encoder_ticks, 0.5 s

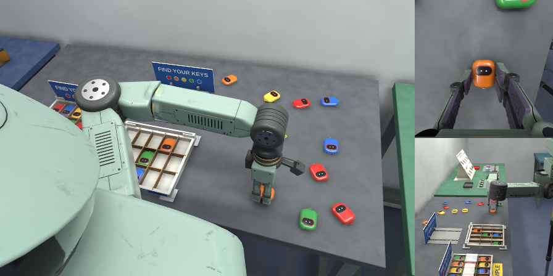R joints -41 99 88 132 82 86 2, 552 -152 24, 1 0 -100, -100 4 -1, 39. Torso joints 617. Base. Camera 117 -201 736, 60 26 -75, 30 -95 -9
1579,3174,3048,3545,2983,3022,2073,39,617,0,0,2048

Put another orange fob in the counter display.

1576,3189,3015,3540,2950,3037,2078,33,617,0,0,2048
